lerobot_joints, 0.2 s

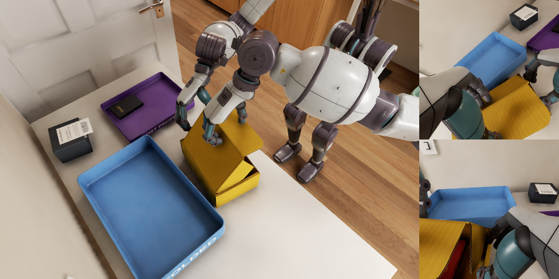R joints 41 25 -26 112 25 -74 63, 719 -74 101, 10 53 -84, 96 -28 -6, 50, tips 23 24 153, 30 94 155, 6 93 155. L joints 85 34 -64 104 54 -91 50, 715 60 208, -22 5 -97, -96 16 23, 67, tips 21 -15 153, 30 -101 154, 6 -102 154. Torso joints 510. Base. Camera 1051 423 834, -35 -47 -81, -77 63 -4
{"right_j1.pos": 41.1, "right_j2.pos": 25.3, "right_j3.pos": -26.1, "right_j4.pos": 111.6, "right_j5.pos": 25.1, "right_j6.pos": -74.0, "right_j7.pos": 63.4, "right_grip.pos": 42, "right_thumb_x.pos": 23.0, "right_thumb_y.pos": 23.7, "right_thumb_z.pos": 153.3, "right_index_x.pos": 29.8, "right_index_y.pos": 93.9, "right_index_z.pos": 154.9, "right_middle_x.pos": 5.8, "right_middle_y.pos": 93.3, "right_middle_z.pos": 154.7, "left_j1.pos": 84.5, "left_j2.pos": 34.0, "left_j3.pos": -64.0, "left_j4.pos": 103.7, "left_j5.pos": 53.6, "left_j6.pos": -91.2, "left_j7.pos": 50.3, "left_grip.pos": 56, "left_thumb_x.pos": 21.4, "left_thumb_y.pos": -14.5, "left_thumb_z.pos": 153.2, "left_index_x.pos": 29.6, "left_index_y.pos": -101.2, "left_index_z.pos": 154.5, "left_middle_x.pos": 6.3, "left_middle_y.pos": -102.0, "left_middle_z.pos": 154.4, "t1.pos": 509.6, "forward.pos": 0.0, "left.pos": 0.0, "turn_left.pos": 0.0}

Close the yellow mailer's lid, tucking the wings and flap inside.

{"right_j1.pos": 41.2, "right_j2.pos": 25.1, "right_j3.pos": -26.4, "right_j4.pos": 111.3, "right_j5.pos": 25.1, "right_j6.pos": -73.9, "right_j7.pos": 63.2, "right_grip.pos": 42, "right_thumb_x.pos": 20.0, "right_thumb_y.pos": 22.6, "right_thumb_z.pos": 153.3, "right_index_x.pos": 29.7, "right_index_y.pos": 93.4, "right_index_z.pos": 155.0, "right_middle_x.pos": 5.8, "right_middle_y.pos": 93.5, "right_middle_z.pos": 154.6, "left_j1.pos": 80.2, "left_j2.pos": 38.3, "left_j3.pos": -65.1, "left_j4.pos": 112.9, "left_j5.pos": 41.2, "left_j6.pos": -84.0, "left_j7.pos": 55.8, "left_grip.pos": 56, "left_thumb_x.pos": 21.5, "left_thumb_y.pos": -13.8, "left_thumb_z.pos": 153.2, "left_index_x.pos": 29.6, "left_index_y.pos": -101.3, "left_index_z.pos": 154.5, "left_middle_x.pos": 5.3, "left_middle_y.pos": -101.1, "left_middle_z.pos": 154.4, "t1.pos": 508.9, "forward.pos": 0.1, "left.pos": 0.0, "turn_left.pos": 0.0}
